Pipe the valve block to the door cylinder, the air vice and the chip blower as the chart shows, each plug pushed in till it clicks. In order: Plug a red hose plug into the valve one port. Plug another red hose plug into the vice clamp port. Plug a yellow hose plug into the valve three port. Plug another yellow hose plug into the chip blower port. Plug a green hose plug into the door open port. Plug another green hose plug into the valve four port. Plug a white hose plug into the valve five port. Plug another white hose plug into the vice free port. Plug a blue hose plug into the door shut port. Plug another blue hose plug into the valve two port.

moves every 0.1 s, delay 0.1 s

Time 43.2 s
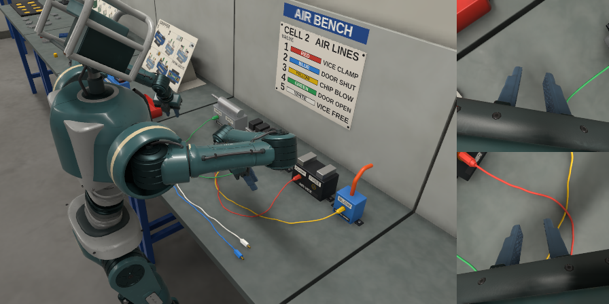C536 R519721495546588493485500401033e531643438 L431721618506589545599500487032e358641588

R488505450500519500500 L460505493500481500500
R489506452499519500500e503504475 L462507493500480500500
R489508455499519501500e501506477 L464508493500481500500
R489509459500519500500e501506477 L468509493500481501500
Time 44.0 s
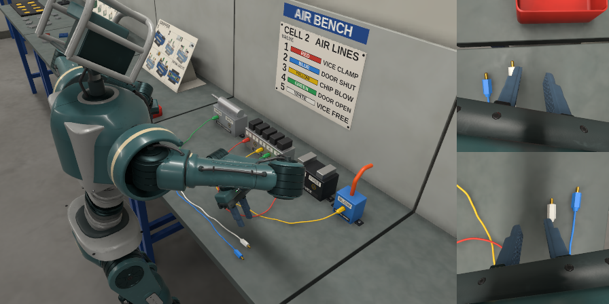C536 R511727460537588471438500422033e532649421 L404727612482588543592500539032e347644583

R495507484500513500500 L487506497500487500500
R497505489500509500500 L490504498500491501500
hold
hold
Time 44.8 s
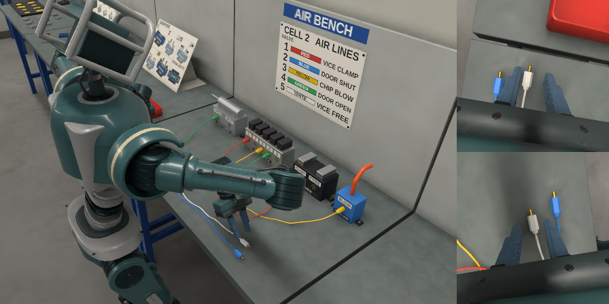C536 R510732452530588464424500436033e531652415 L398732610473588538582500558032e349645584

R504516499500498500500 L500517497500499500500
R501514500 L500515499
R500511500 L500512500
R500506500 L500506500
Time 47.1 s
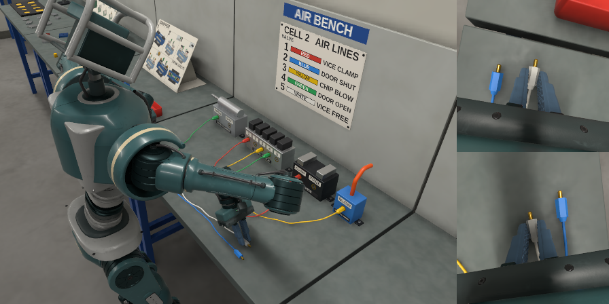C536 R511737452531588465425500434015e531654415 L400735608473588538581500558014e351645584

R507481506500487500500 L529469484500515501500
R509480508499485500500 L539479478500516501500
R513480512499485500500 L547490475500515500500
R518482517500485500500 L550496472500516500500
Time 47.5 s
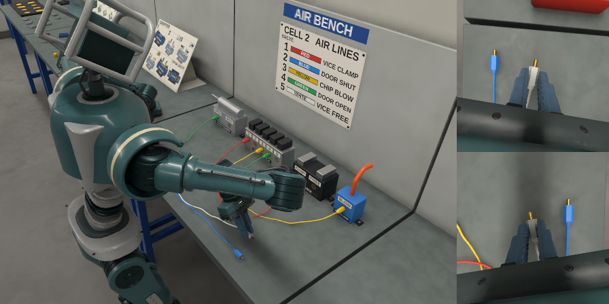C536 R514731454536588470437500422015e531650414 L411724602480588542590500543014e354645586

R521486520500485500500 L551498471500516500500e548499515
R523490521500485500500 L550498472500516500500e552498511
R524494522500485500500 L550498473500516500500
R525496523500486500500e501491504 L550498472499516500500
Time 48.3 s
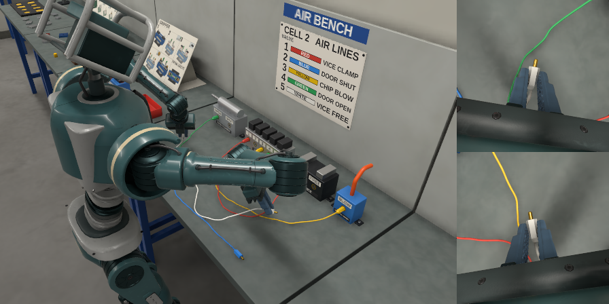C536 R534723473545588489478499402015e532640416 L456722578502588547600500496014e400646592

R524496523501485500500 L551498471500516500500e547499487
R524497523501485500500 L550498472500516499500e542500485
R524497523500485499500 L551498471500516499500e540501483
R523497523500485499500 L550498471500516500500e538502481
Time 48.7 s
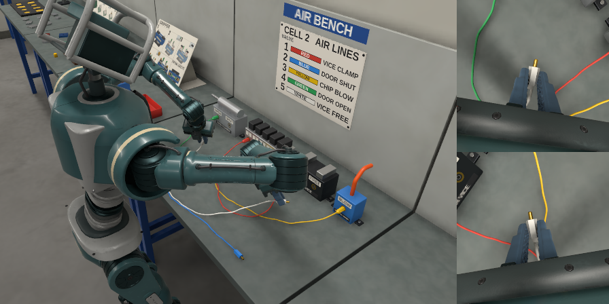C536 R543722482546589499498500400015e532639417 L476721567511588546597500475014e415646587

R523498522500485500500 L551498470499516500500e536502479
R522500520500485500500 L550498470499516500500e535500477
R519504519500485500500 L550498471500516499500e532501476
R517506517500485500500 L550498471500516499500e532502473
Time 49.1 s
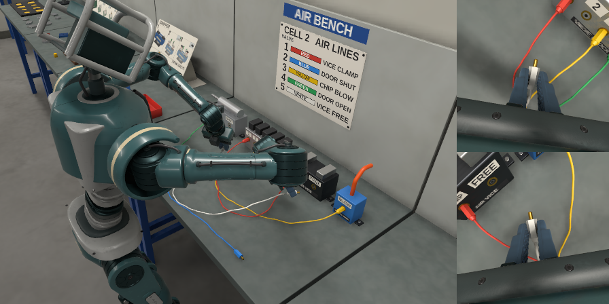C536 R553722492546588510522499403015e532638421 L500721553522589541587501451014e435647576

R516507515500485500500 L549498472500516499500
R514510512500485500500 L549500473500516499500
R511510511501485500500 L545504479500516499500
R509510509500486500500 L539511489500516500500
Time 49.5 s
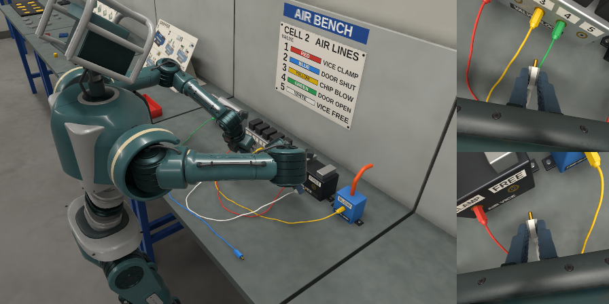C536 R559725498543589518541499409015e532639422 L518720543530589535576500435014e444648567

R508509507500487500500 L532515499500515499500
R506508506500490500500 L524517505500511499500e505510490
R505507504500494500500 L516516508500507499500e502508494
R504506504500497500500 L511513507e501507495
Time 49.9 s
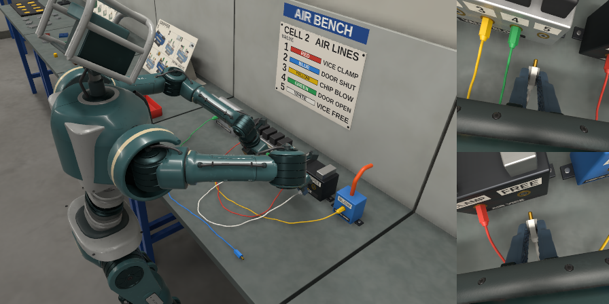C536 R562729502538589526558500418015e533642423 L533726541537588528560500420014e449654559

R503504502 L506509506
hold
L500501501
hold
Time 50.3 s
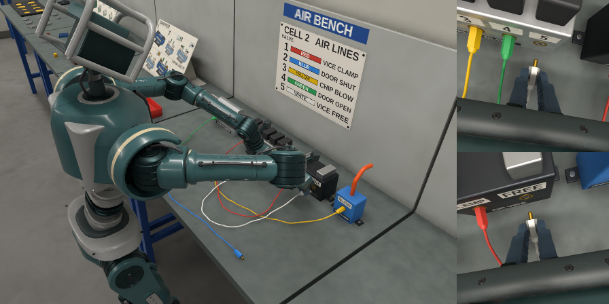C536 R564730503538589527559500419015e533642424 L535730543538588527559500419014e450655558

hold
R506500504500498500500 L507500504499500501500
R512500508499497501500 L513499508499499502500
R512500509 L513499507
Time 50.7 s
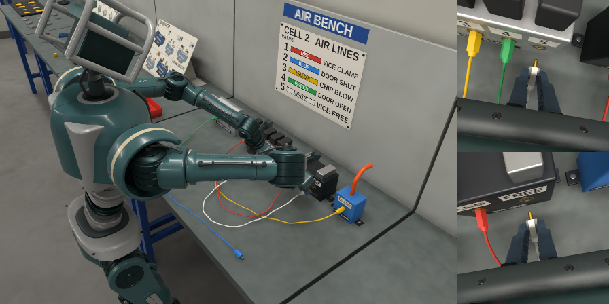C536 R565730504537589528560500420015e533642425 L537729544537589527559500419014e450655557

R508500506 L509500506
R505499504 L506500505500500500500
R505499504 L506499504
R507500505 L507500505
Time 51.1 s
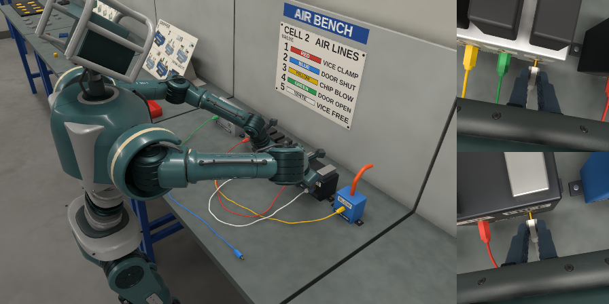C536 R568730506536589527561499421015e532643428 L541729546535590526559500419014e452657553

R509500506 L509499507
R511500508 L512499509
R512500509501500499500 L513499510
R514500510 L515500511
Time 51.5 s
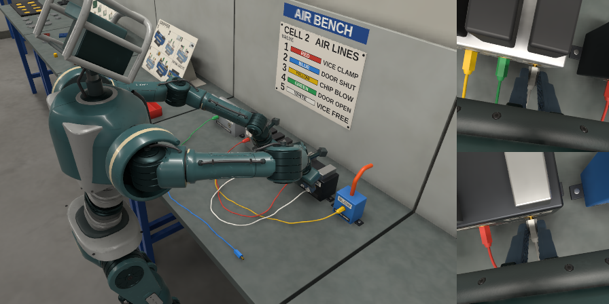C536 R570730507535590526561499421015e532644430 L542729547534591526560501420014e453658550

R516500511 L517500512
L514499510
R512499509 L513499510
R508499506 L509499507
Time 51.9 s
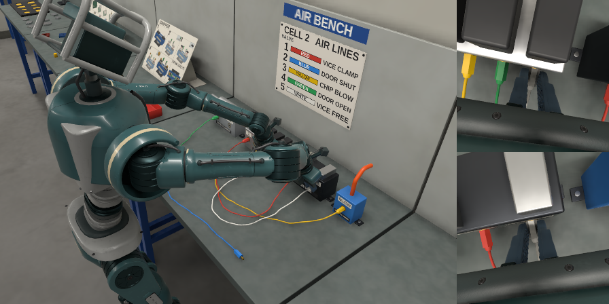C536 R571730508535590526561499421015e532645432 L543729548532591525559501420015e455659547

R503499502 L504499503
R501499500 L501499501
R499499499 L500499500
hold
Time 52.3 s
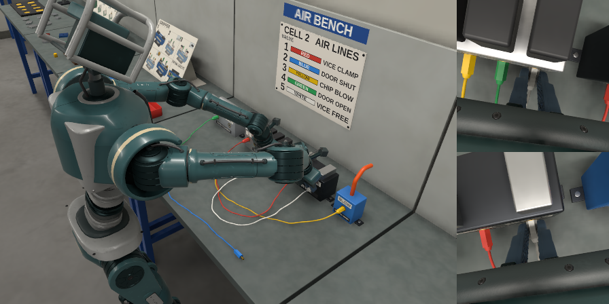C536 R571731508536589527561500421015e532644430 L543730548535590526559500419014e453658551

L500498500
hold
hold
R499499499500500500518 L500498500500500499518
hold
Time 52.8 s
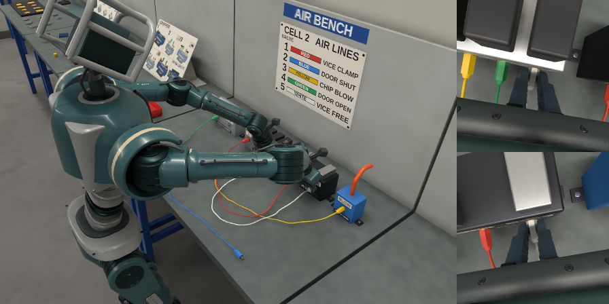C536 R571731508536589528561500421015e532644430 L543730548536590526559500419014e453658551

L499499500
hold
R500500500 L499500500
R499495499e500493499 L497490498e500490505
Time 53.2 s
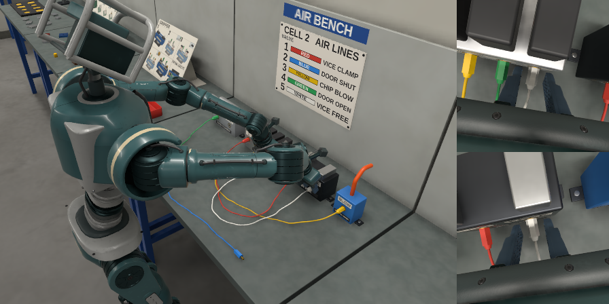C536 R570730507536589528561500421033e532644429 L542729548536589526559500419032e453658552

R497488498 L493479498
R494482496500503500500 L481474501500497500500
R492481493500507500500 L467476506500493501500
R488482488500511500500 L456484513500489501500
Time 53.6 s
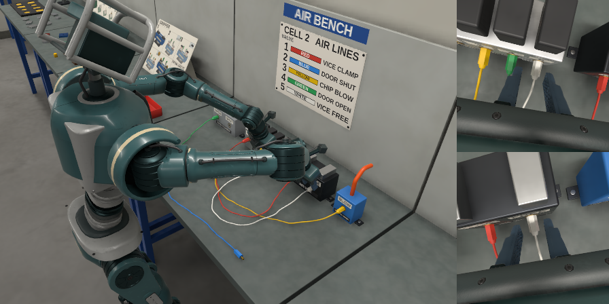C536 R568724506538589526557500418033e532639427 L535720548535589528563500422032e448650561

R483485483500514500500 L450493518500486500500e474487534
R478491478500516500500 L447500521500485500500e473490531
R475496476500516500500 L446502521500484501500e470493529
R474499474500516500500 L445503522500484501500e470496526
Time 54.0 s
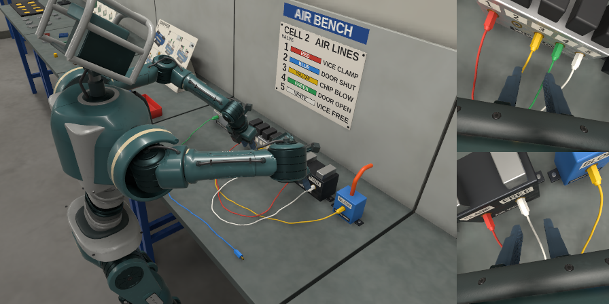C536 R561720498542589518541500409033e532636422 L516718555530589534576500435032e440646572

R474502474500516500500 L445503521500484501500e467498525
R474504475500516500500 L446503521500484501500e466499523
R474503474500516500500 L446503521500484501500e465499521
R474504474500515500500 L446504521501484501500e466499518
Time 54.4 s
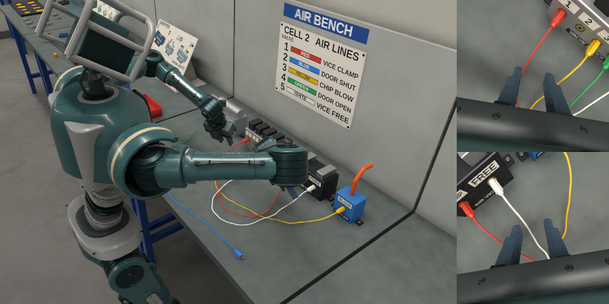C536 R550720487545589508519500402033e532635417 L493719563521589540589500454032e426644582

R474503474500516500500 L446503521501484501500e463500517
R474504474499516500500 L446503521500484500500e461499515
R473503474499516500500 L445503521500485500500
R474503475500516500500 L447502521500485501500
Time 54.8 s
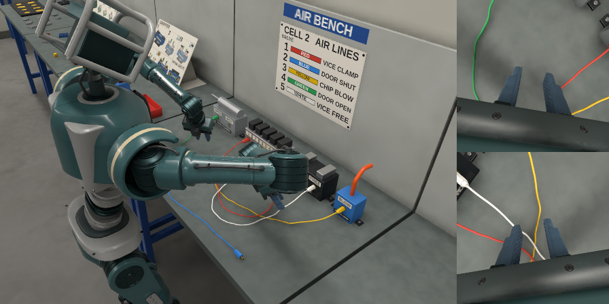C536 R539721476546589497496499400033e532637414 L470720572512589544597500475032e410644589

R474503474500516500500 L446502520500484501500
R473504474500516500500 L447503520500484501500
R473503475500516500500 L447503520501485501500e453498503
R473504475500516500500 L446503520501485500500e450498499
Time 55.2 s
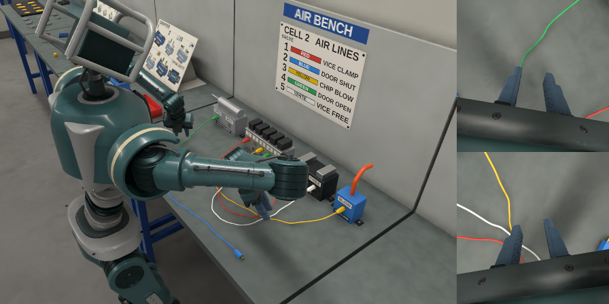C536 R528722465545588487472500404033e531639411 L448721580501589546600500497032e390645593

R474505475500515500500 L447502520500484500500e448500495
R475506476500516500500 L446502520500484500500e447499491
R477507478500516501500 L447502519500485501500
R479508480500516501500 L449504519500485500500
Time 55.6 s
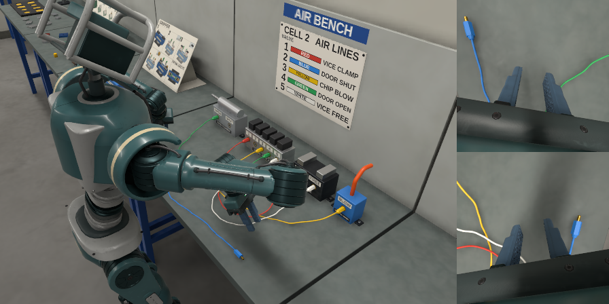C536 R516725453540589476449500414033e531644409 L422722590490589545598500522032e362644589

R481508482500516500500 L451506518500484500500
R483508484499516500500e500508503 L454508516501484501500
R485508487500516500500 L460510514501484501500
R487507488500516500500 L467511512500485500500
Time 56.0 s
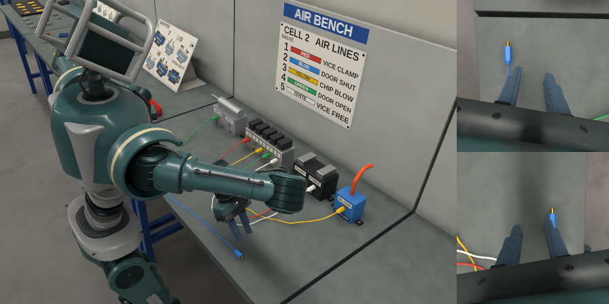C536 R509728446533588467430500428033e531648409 L402725596480589542590500544032e346645582

R488507489500515500500 L473511510500485500500
R491505492500512500500 L479509507500488500500
R493504494500509500500 L484508505500491500500
R496502496500505500500 L492504503500495500500
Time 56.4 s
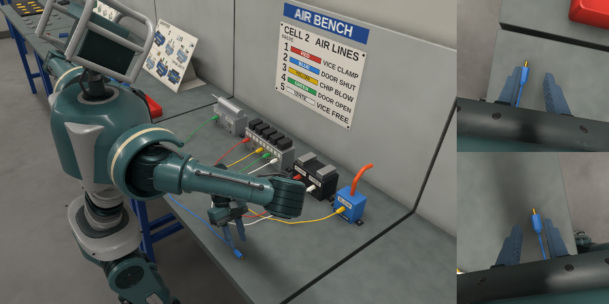C536 R504730443527588462418500442033e530651408 L393729599473589537581500559032e341645579

L497501501
hold
hold
R503507498500498500500 L500507496500502501500
R505513496500496500500 L499514493500503501500
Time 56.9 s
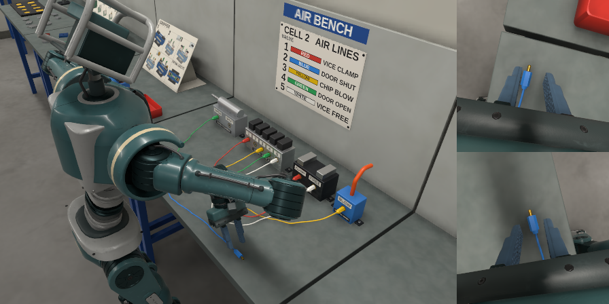C536 R504730442526588461417500444033e530651408 L392729600472589537580500560032e341645579

R505516496500495500500 L499518495
R503516498500496500500 L500518498500502500500
R501514500 L500516499
R500510500 L500512499
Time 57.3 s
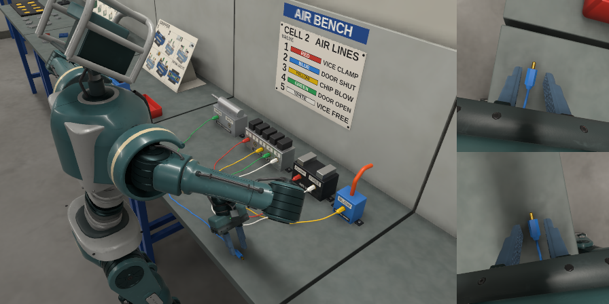C536 R506736441528588463421500439033e530653407 L392736598472588538582501558032e344646581

R500505500 L500506500
hold
hold
hold
R500500500500500500468 L501500500500500500468
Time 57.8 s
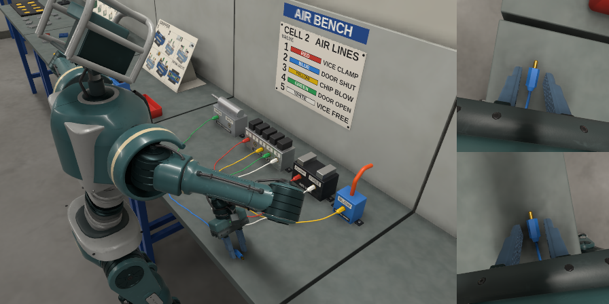C536 R506739441528588463421500439033e530655408 L392739598473588538582501557032e346646582

hold
L500500500
hold
hold
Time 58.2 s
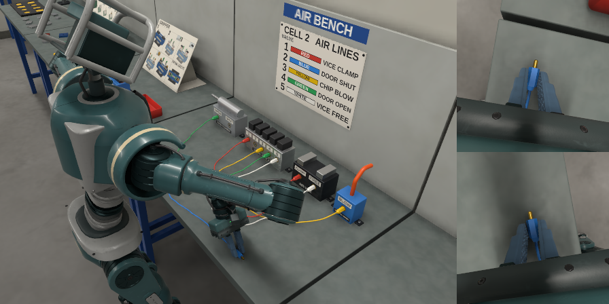C536 R506739441528588463421500439015e530655408 L392739598473588538582501557015e346646582

hold
R500495502 L501496500
R500485505 L503488500
R500475512501496500500 L507480501500504499500
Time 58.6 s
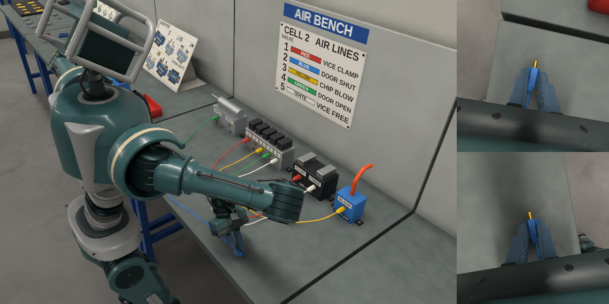C536 R506738441528588463421500439015e530654408 L392738598473588538582501557014e346646582

R501469521502489500500e504482512 L512474501500511499500
R502472534503484500500 L520473501500516500500
R503480548504482499500 L529474502501518500500
R503490556504482499500 L538480503501519500500
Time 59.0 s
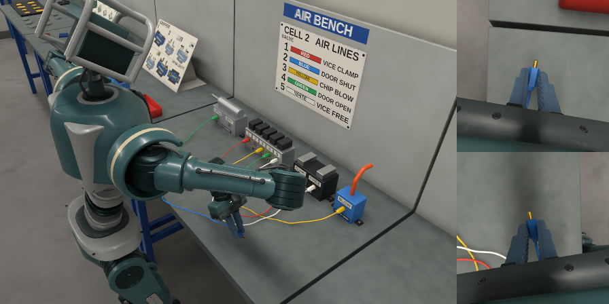C536 R506726455535590473435503424015e532647417 L400726598482588543592500539014e343645580

R503495558504482499500 L544488503500519500500
R502497558504482500500 L546495503500518500500
R502497559504482500500 L548497502500518499500
R502497559504482499500 L548497501500519499500
